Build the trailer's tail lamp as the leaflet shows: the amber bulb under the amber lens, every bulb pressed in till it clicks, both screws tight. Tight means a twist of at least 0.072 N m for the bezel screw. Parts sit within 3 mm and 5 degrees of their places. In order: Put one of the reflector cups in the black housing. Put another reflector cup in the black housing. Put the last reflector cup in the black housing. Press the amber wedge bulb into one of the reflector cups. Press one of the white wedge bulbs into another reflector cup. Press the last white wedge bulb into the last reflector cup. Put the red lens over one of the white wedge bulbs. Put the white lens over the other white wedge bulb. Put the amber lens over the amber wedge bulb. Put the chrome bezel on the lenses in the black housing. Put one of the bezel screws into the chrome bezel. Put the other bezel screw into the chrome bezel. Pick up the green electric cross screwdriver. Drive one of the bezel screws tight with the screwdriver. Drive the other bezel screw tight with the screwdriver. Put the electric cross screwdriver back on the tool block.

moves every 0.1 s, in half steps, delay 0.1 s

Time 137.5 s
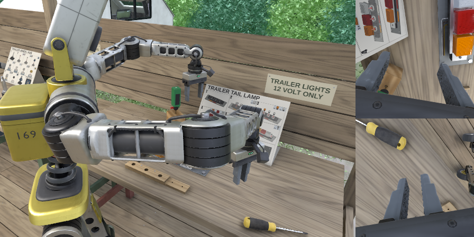C526 R552630407501600499413500450019e514559348 L521613536500600499425499433070e448557538

L481498545501464502500
L481498545501464502500
L481498545500464500500
L479500546502464499500
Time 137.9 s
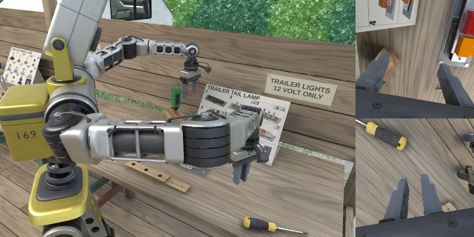C526 R552630407501600499413500450019e514559348 L517613545500600499446499416070e445558541

L481498545502464499500
L482498547500464500500
L482498547500464500500
L479500546501464502500
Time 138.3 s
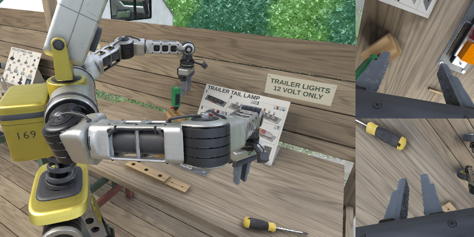C526 R552630407501600499413500450019e514559348 L513613555501600499470499405070e442558542

L479500546501464502500
L481498545500464500500
L481500545500464500500
L481500545500464500500
